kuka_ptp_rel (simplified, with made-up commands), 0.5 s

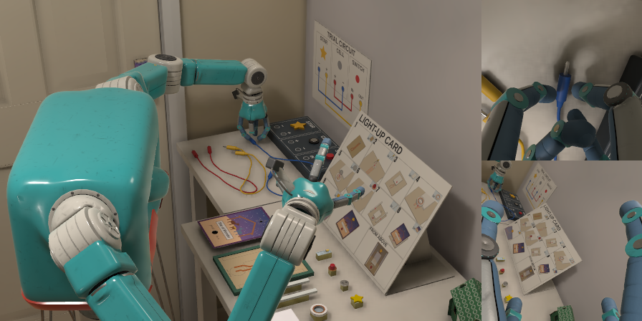R joints 37 47 8 118 106 -66 78, 438 -194 432, 32 94 -11, 94 -33 -12, 126, tips 0 -73 123, 72 0 123, 0 72 123, -72 0 123. L joints 19 77 -26 53 82 -74 -127, 352 742 27, 1 7 -100, 20 98 7, 0, tips 0 22 123, 16 0 124, 0 17 79, -17 0 123. Torso joints 455. Base. Camera 290 -1390 1159, 1 87 -50, 100 -2 -2

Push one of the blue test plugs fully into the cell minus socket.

R: PTP_REL {A1 -0.04, A2 0.01, A3 0.05, A4 0.02, A5 0.03, A6 -0.01, A7 -0.01}
L: PTP_REL {A1 -1.38, A2 1.37, A3 0.60, A4 2.92, A5 0.17, A6 0.33, A7 1.64}
